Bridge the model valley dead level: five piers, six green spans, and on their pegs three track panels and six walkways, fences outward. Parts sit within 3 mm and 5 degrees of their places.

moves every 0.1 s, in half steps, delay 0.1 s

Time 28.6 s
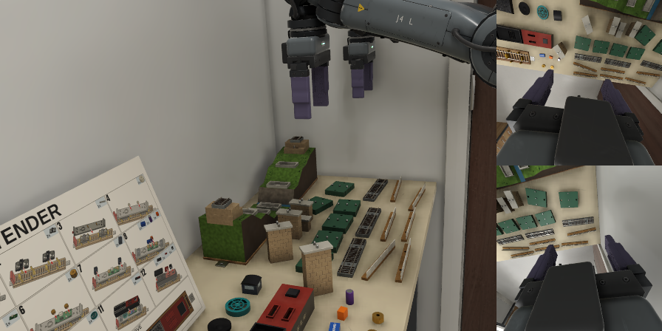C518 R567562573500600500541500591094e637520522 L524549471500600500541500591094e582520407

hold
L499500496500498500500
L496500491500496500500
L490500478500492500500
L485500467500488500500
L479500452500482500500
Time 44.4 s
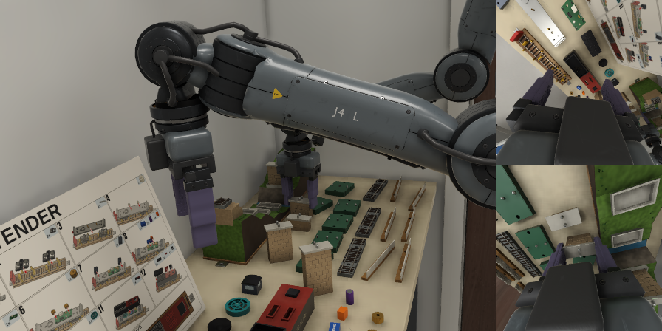C518 R520619531500600500413500549055e599541494 L477566394500600500467500595094e558540368

R466450480500496500500
R444460467500496500500
R425462457500494500500
R415464452500492500500
R413466450500492500500
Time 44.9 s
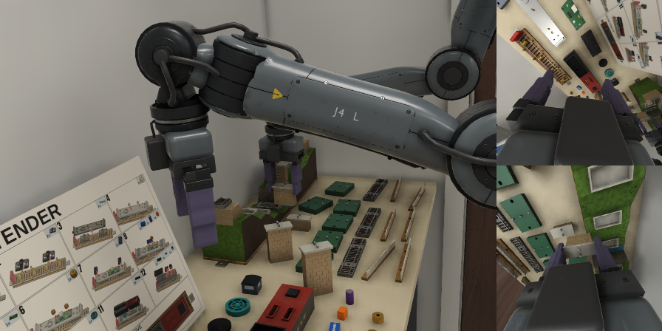C518 R508606524500600500411500545055e593539494 L477566394500600500467500595094e558540368

R417468451500492500500
R427478459
R444492467500496500500
R468504479 L500500500
R487512491
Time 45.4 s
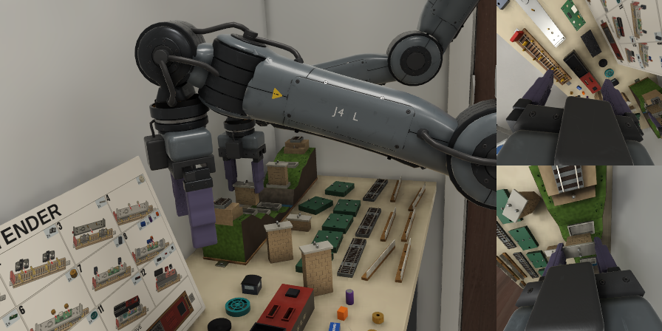C518 R487600512500600500408500540055e574531494 L477566394500600500467500595094e558540368

R498510499
hold
hold
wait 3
R500500502
hold
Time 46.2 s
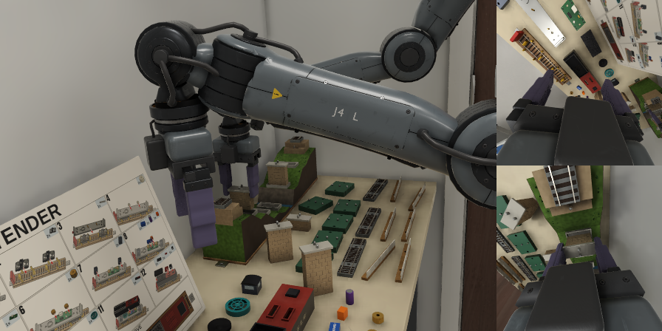C518 R485602510500600500408500540055e572529494 L477566394500600500467500595094e558540368

hold
hold
R500504500
R500508498
R500508498
R500508500
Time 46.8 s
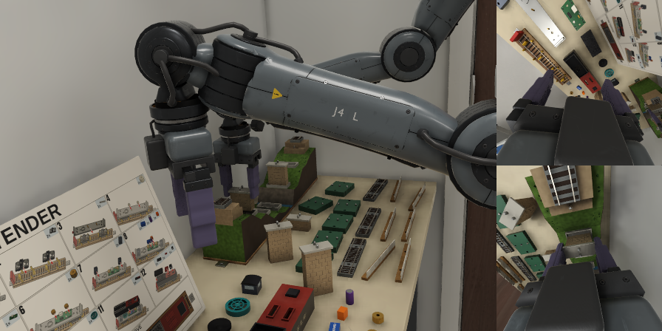C518 R485603511500600500408500540055e572529494 L477566394500600500467500595094e558540368

R500510500
R500512500
R500510500
R500506500
R500504500
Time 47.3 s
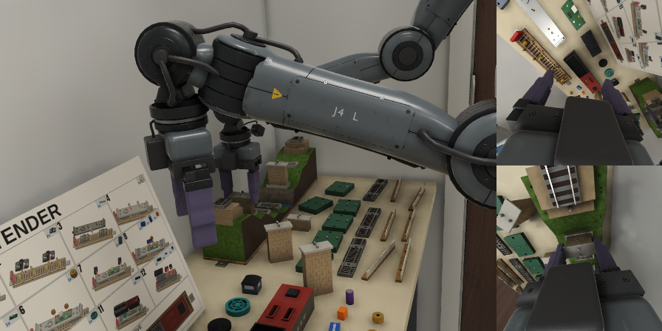C518 R485605510500600500408500539055e571529494 L477566394500600500467500595094e558540368

hold
hold
R500500500
hold
hold
hold
R500500500500500500512
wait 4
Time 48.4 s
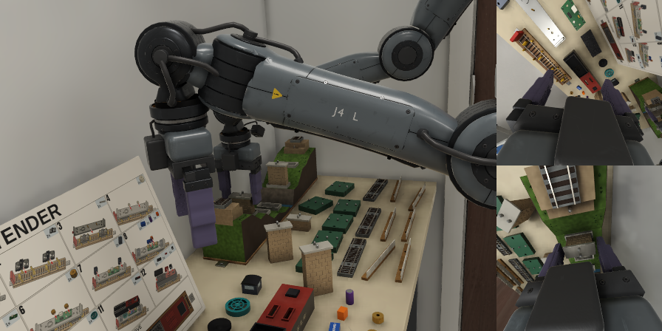C518 R485606510500600500408500540067e571529494 L477566394500600500467500595094e558540368

hold
R500496500
R502490500
R502478500500500500505
R504458499
R510450489500494500500
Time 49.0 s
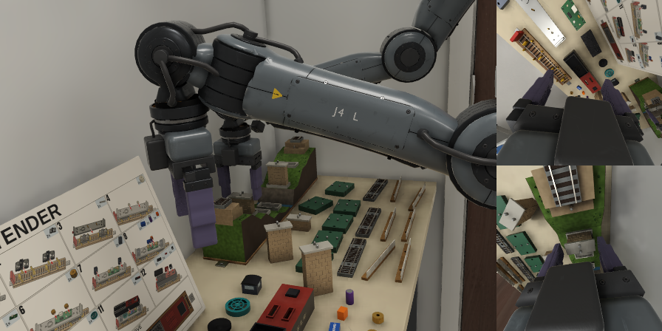C518 R485602510500600500408500540067e572530494 L477566394500600500467500595094e558540368

R524458465500480500500
R539474442500466498500
R548492430500456498500
R549508427500448500500
R550524429500448500500
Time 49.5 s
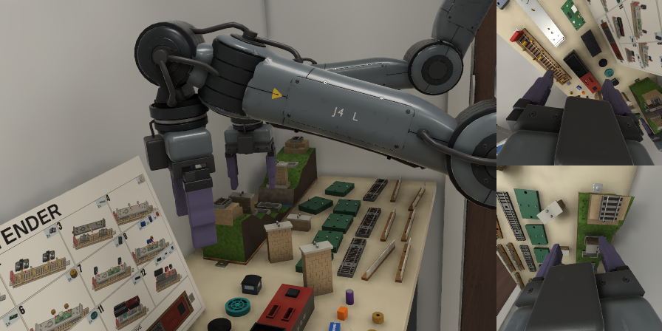C518 R494594497500600501401500512072e583536490 L477566394500600500467500595094e558540368

R546534437500456498500
R536540449498470499500
R524538465498482500500
R512530482
R503520495500498500500
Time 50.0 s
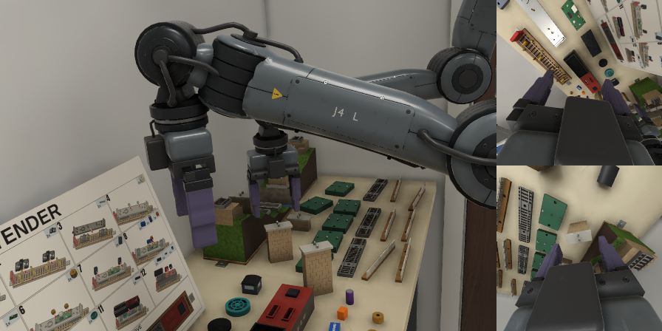C518 R504603483500600500402500481072e594540486 L477566394500600500467500595094e558540368

R500510500
R500502500
hold
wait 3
R498500500
R498500499
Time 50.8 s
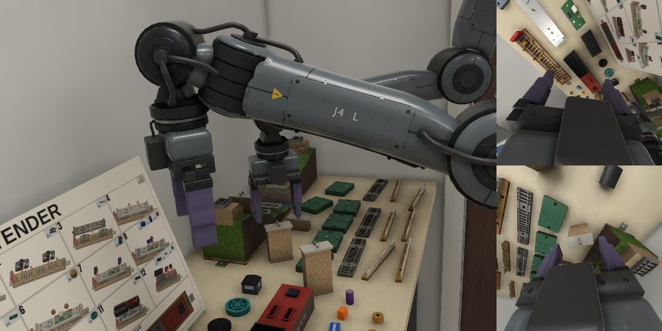C518 R504605483500600500402500481072e594540486 L477566394500600500467500595094e558540368

hold
hold
hold
R500504500
R500508500
R500516500
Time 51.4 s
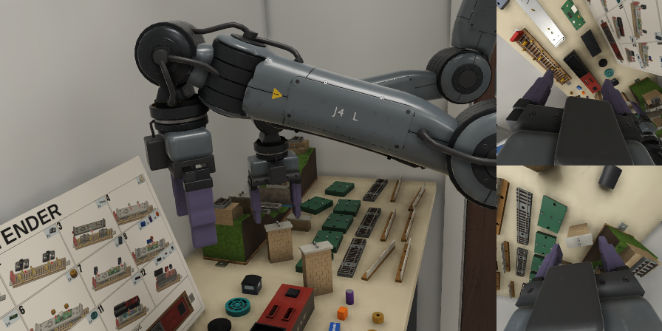C518 R504605483500600500402500481072e594540486 L477566394500600500467500595094e558540368

R500524500
R502526501
R502524501
R500520500
R500512498500500500472
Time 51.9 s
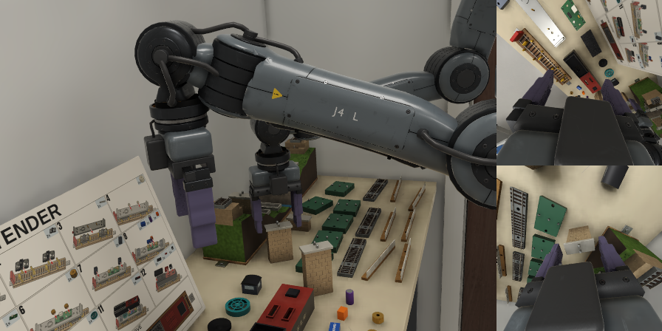C518 R504611483500600500402500481072e593540487 L477566394500600500467500595094e558540368

R500504500
R500502500
hold
hold
hold
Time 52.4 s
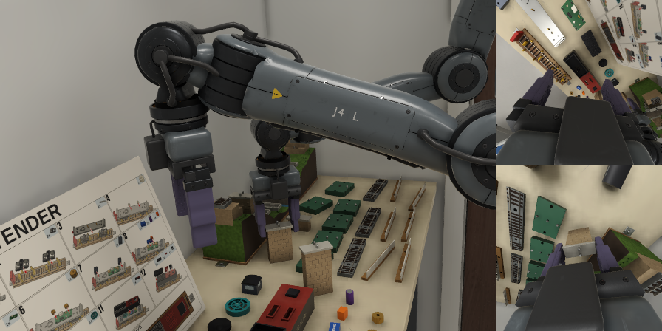C518 R504613483500600500402500481056e592540487 L477566394500600500467500595094e558540368

R500498500
R500488500
R500474502
R498452509500502500500
R494430518500504500500
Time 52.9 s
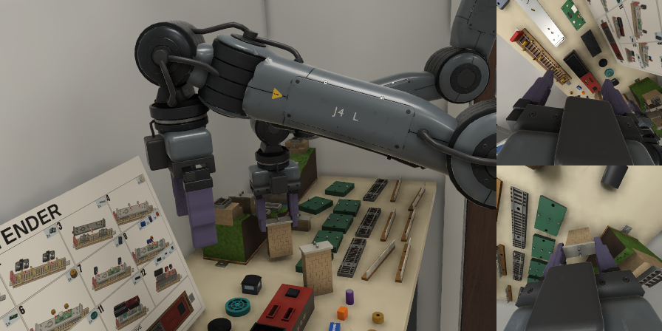C518 R504609483500600500402500481055e593540487 L477566394500600500467500595094e558540368

R490410534500508500500
R487400547500514500500
R482406558500522498500
R482422565500526498500
R481450569500530500500
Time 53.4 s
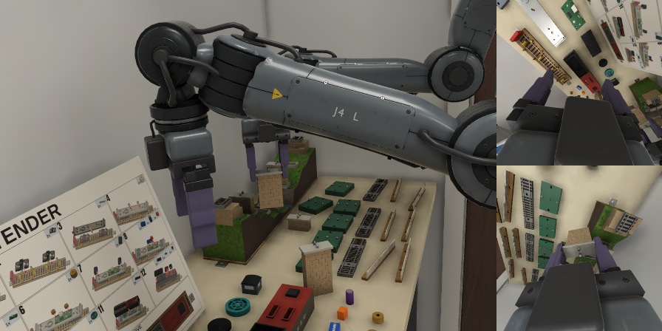C518 R501585495500600500400500495055e591539486 L477566394500600500467500595094e558540368

R483476569500532500500
R481492569500532500500
R481500569502532500500
R486510557502526500500
R489522544500518500500
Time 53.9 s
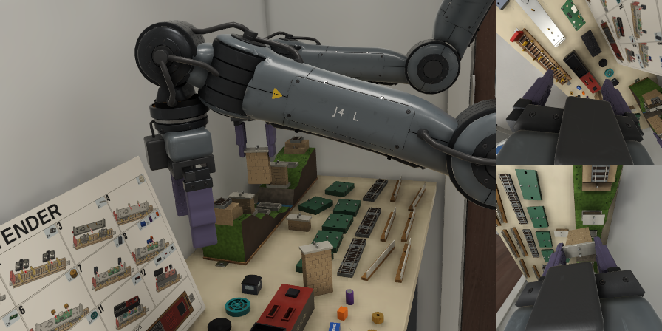C518 R496580513500600500402500522055e584536493 L477566394500600500467500595094e558540368

R488546542500516502500
R488564549500516502500
R491572544500514500500
R490568534500510500500
R495550520
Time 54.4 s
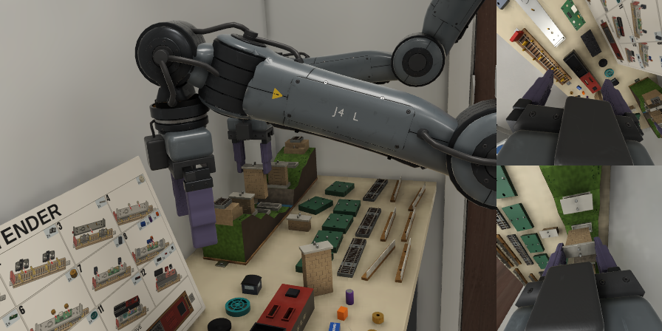C518 R493596526501600499408501539055e579533498 L477566394500600500467500595094e558540368

R498530509
R500516500
hold
hold
hold
R500502500
